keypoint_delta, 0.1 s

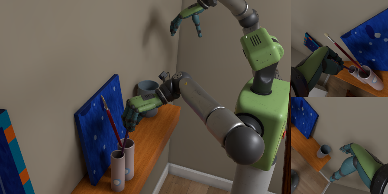R 195 575 1445, 0 100 0, -100 0 9, 96, tips 15 -12 123, 21 106 124, 4 106 125, -13 107 122, -28 104 102. L -30 702 949, -35 92 -17, 89 38 24, 0, tips 15 -38 124, 21 -50 125, 4 -51 125, -13 -48 122, -28 -49 110. Camera 2007, 2 53 85, 100 -3 0

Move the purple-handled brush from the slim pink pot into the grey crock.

R500500500 L501494501504502501496498499t501493498i499504498m500503498r500501500l500501500
